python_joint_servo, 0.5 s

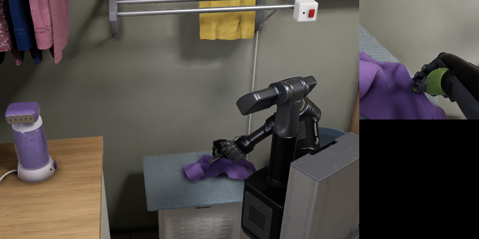R joints 130 43 21 113 -150 -55 124, 568 -239 81, 33 -16 -93, 84 -39 37, 0, tips 16 45 112, 25 58 111, 7 55 116, -12 48 55, -26 46 51. Torso joints 494. Camera -578 814 1149, 70 -52 -50, -60 -80 -1
arm.servo_j([2.274, 0.756, 0.368, 1.966, -2.620, -0.960, 2.161])
arm.gripper.move(0.000)
arm.move_thumb(0.016, 0.045, 0.112)
arm.move_index(0.025, 0.058, 0.111)
arm.move_middle(0.007, 0.055, 0.116)
arm.move_ring(-0.012, 0.048, 0.055)
arm.move_little(-0.026, 0.046, 0.051)
torso.move(0.494)

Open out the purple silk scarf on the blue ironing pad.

arm.servo_j([2.304, 0.749, 0.364, 1.985, -2.389, -0.872, 2.028])
arm.move_thumb(0.024, 0.085, 0.087)
arm.move_index(0.023, 0.046, 0.107)
arm.move_middle(0.002, 0.032, 0.102)
arm.move_ring(-0.012, 0.047, 0.055)
